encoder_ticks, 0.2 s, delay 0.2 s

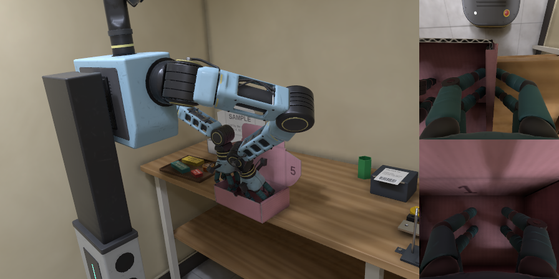R joints 70 40 -123 110 -156 58 13, 406 -152 826, 42 0 -91, 0 -100 0, 40, tips 19 -28 131, 19 28 131, -19 28 131, -19 -28 131. L joints 65 11 -108 84 65 -66 -8, 384 -10 828, 2 -1 -100, 0 100 -1, 8, tips 19 13 129, 19 -11 129, -19 -11 129, -19 13 129. Torso joints 813. Base. Camera -396 -862 1410, 61 73 -31, 74 -66 -10
2842,2503,652,3305,273,2710,2196,40,19,-28,131,19,28,131,-19,28,131,-19,-28,131,2790,2170,823,3001,2788,1293,1958,8,19,13,129,19,-11,129,-19,-11,129,-19,13,129,813,0,0,2048

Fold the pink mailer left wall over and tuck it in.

2828,2497,648,3285,257,2698,2204,40,19,-28,131,19,28,131,-19,31,133,-19,-35,133,2858,2214,870,3151,2824,1199,2015,6,19,13,128,19,-10,128,-19,-10,128,-19,12,129,812,0,0,2048
